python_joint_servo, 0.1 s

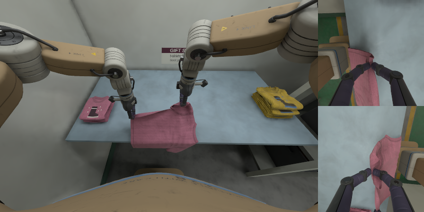R joints 112 3 -120 81 -64 21 -12, 447 -115 202, 7 -1 -100, -100 0 -7, 0, tips 0 -6 146, 0 10 146. L joints 101 10 -115 87 -67 11 -13, 410 140 134, -1 0 -100, 100 0 -1, 0, tips 0 8 146, 0 -8 147. Torso joints 558. Base. Head 0 52. Camera 95 0 621, 61 0 -79, 0 -100 0
right.servo_j([1.960, 0.054, -2.092, 1.421, -1.120, 0.374, -0.201])
right.gripper.move(0.000)
right.move_thumb(0.000, -0.006, 0.146)
right.move_index(0.000, 0.010, 0.146)
left.servo_j([1.756, 0.177, -2.011, 1.520, -1.167, 0.196, -0.225])
left.gripper.move(0.000)
left.move_thumb(0.000, 0.008, 0.146)
left.move_index(0.000, -0.008, 0.147)
torso.move(0.558)
base.move(0.000, 0.000, 0.000)
head.move(0.002, 0.908)

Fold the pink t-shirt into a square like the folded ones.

right.servo_j([1.907, 0.021, -2.136, 1.304, -1.079, 0.364, -0.263])
right.move_thumb(0.000, 0.021, 0.130)
right.move_index(0.000, -0.027, 0.123)
left.servo_j([1.728, 0.146, -2.039, 1.417, -1.145, 0.210, -0.287])
left.move_thumb(0.000, -0.019, 0.130)
left.move_index(0.000, 0.029, 0.121)
